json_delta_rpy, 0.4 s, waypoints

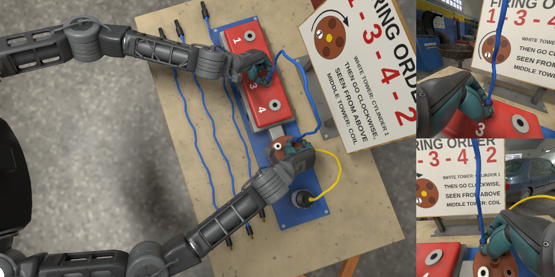R 835 -170 975, 21 56 -80, 96 -29 5, 3, tips 17 34 124, 16 60 126, 7 45 60, -10 44 56. L 822 45 966, 39 -51 -77, -82 -57 -3, 6, tips 18 -32 124, 15 -62 125, 7 -45 63, -10 -43 56. Base. Camera 541 -216 1956, 5 14 -99, 95 -32 0

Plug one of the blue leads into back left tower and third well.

{"right": {"position": {"x": 0.2, "y": 0.6, "z": -0.3}, "rotation": {"roll": 0.4, "pitch": 0.9, "yaw": 0.0}, "grip": 0.00, "thumb": {"thumb_x": 2.4, "thumb_y": 30.9, "thumb_z": -13.9}, "index": {"index_x": 5.8, "index_y": -32.0, "index_z": -16.0}, "middle": {"middle_x": -0.1, "middle_y": 0.3, "middle_z": 2.4}, "ring": {"ring_x": 0.0, "ring_y": 0.0, "ring_z": -0.1}}, "left": {"position": {"x": 0.6, "y": -0.7, "z": 3.1}, "rotation": {"roll": 0.1, "pitch": 0.6, "yaw": 0.1}, "grip": 0.00, "thumb": {"thumb_x": 0.4, "thumb_y": -28.1, "thumb_z": -11.7}, "index": {"index_x": 6.2, "index_y": 29.0, "index_z": -13.5}, "ring": {"ring_x": 0.0, "ring_y": -0.1, "ring_z": 0.0}}}
